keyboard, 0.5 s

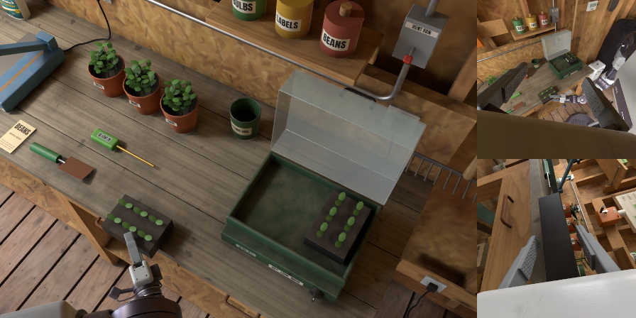R -304 1215 488, -39 0 92, 0 -100 0, 69. L -478 609 331, 83 38 41, 34 25 -91, 104. Camera 1237, -1 85 52, 100 1 0

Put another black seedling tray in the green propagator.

R> r1 x38
